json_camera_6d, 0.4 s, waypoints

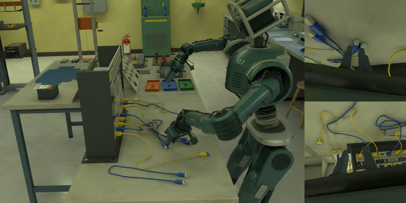R 90 -126 1838, -53 83 18, 25 35 -90, 35. L 88 186 1477, -29 58 76, -84 22 -49, 17. Base. Camera 1615, -3 -93 -37
{"right": {"position": [0.090, -0.126, 1.838], "rotation": [0.809, 0.435, 0.395, 0.251, 0.352, -0.902], "gripper": 0.035}, "left": {"position": [0.088, 0.186, 1.477], "rotation": [0.450, 0.784, -0.428, -0.844, 0.217, -0.491], "gripper": 0.017}, "base": [0.000, 0.000, 0.000]}

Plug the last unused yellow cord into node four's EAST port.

{"right": {"position": [0.090, -0.126, 1.838], "rotation": [0.809, 0.435, 0.395, 0.251, 0.352, -0.902], "gripper": 0.035}, "left": {"position": [0.090, 0.205, 1.484], "rotation": [0.450, 0.780, -0.435, -0.844, 0.213, -0.492], "gripper": 0.017}, "base": [0.000, 0.000, 0.000]}
